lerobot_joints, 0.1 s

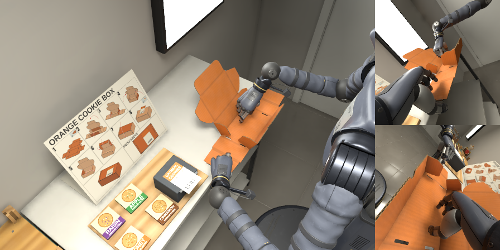R joints 11 28 -19 104 57 -76 -58, 457 -157 868, 14 -3 -99, 19 98 0, 33, tips 15 14 125, 15 79 126, 6 44 74, -10 40 66, -21 39 60. L joints -3 36 -23 103 94 -42 -72, 413 107 864, 21 -48 -86, -36 78 -52, 42, tips 15 -8 125, 15 -86 125, 6 -44 74, -10 -40 66, -21 -39 60. Torso joints 792. Base. Camera 156 757 1962, 35 -53 -78, -85 -53 -2
{"right_j1.pos": 10.6, "right_j2.pos": 27.7, "right_j3.pos": -19.0, "right_j4.pos": 103.8, "right_j5.pos": 56.8, "right_j6.pos": -75.9, "right_j7.pos": -58.1, "right_grip.pos": 34, "right_thumb_x.pos": 14.6, "right_thumb_y.pos": 13.8, "right_thumb_z.pos": 124.8, "right_index_x.pos": 14.8, "right_index_y.pos": 79.1, "right_index_z.pos": 125.8, "right_middle_x.pos": 6.3, "right_middle_y.pos": 43.7, "right_middle_z.pos": 74.4, "right_ring_x.pos": -9.7, "right_ring_y.pos": 39.9, "right_ring_z.pos": 65.9, "right_little_x.pos": -21.4, "right_little_y.pos": 39.1, "right_little_z.pos": 59.6, "left_j1.pos": -3.1, "left_j2.pos": 36.4, "left_j3.pos": -23.3, "left_j4.pos": 103.3, "left_j5.pos": 94.2, "left_j6.pos": -41.5, "left_j7.pos": -71.5, "left_grip.pos": 44, "left_thumb_x.pos": 15.0, "left_thumb_y.pos": -7.8, "left_thumb_z.pos": 124.7, "left_index_x.pos": 15.2, "left_index_y.pos": -85.7, "left_index_z.pos": 125.3, "left_middle_x.pos": 5.9, "left_middle_y.pos": -43.7, "left_middle_z.pos": 74.4, "left_ring_x.pos": -9.7, "left_ring_y.pos": -40.3, "left_ring_z.pos": 66.0, "left_little_x.pos": -21.5, "left_little_y.pos": -39.2, "left_little_z.pos": 59.8, "t1.pos": 792.5, "forward.pos": 0.0, "left.pos": 0.0, "turn_left.pos": 0.0}

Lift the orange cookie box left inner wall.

{"right_j1.pos": 10.4, "right_j2.pos": 27.3, "right_j3.pos": -19.5, "right_j4.pos": 101.4, "right_j5.pos": 56.7, "right_j6.pos": -75.0, "right_j7.pos": -59.9, "right_grip.pos": 35, "right_thumb_x.pos": 13.7, "right_thumb_y.pos": 13.8, "right_thumb_z.pos": 125.1, "right_index_x.pos": 16.3, "right_index_y.pos": 83.3, "right_index_z.pos": 125.7, "right_middle_x.pos": 6.3, "right_middle_y.pos": 42.9, "right_middle_z.pos": 73.8, "right_ring_x.pos": -9.8, "right_ring_y.pos": 39.8, "right_ring_z.pos": 65.5, "right_little_x.pos": -21.1, "right_little_y.pos": 39.1, "right_little_z.pos": 59.6, "left_j1.pos": -0.5, "left_j2.pos": 33.6, "left_j3.pos": -25.4, "left_j4.pos": 100.9, "left_j5.pos": 92.3, "left_j6.pos": -41.1, "left_j7.pos": -71.2, "left_grip.pos": 44, "left_thumb_x.pos": 14.9, "left_thumb_y.pos": -8.3, "left_thumb_z.pos": 124.7, "left_index_x.pos": 15.3, "left_index_y.pos": -85.1, "left_index_z.pos": 125.3, "left_middle_x.pos": 5.9, "left_middle_y.pos": -43.7, "left_middle_z.pos": 74.1, "left_ring_x.pos": -9.8, "left_ring_y.pos": -40.4, "left_ring_z.pos": 66.3, "left_little_x.pos": -21.1, "left_little_y.pos": -39.3, "left_little_z.pos": 59.3, "t1.pos": 791.6, "forward.pos": 0.1, "left.pos": 0.0, "turn_left.pos": 0.0}
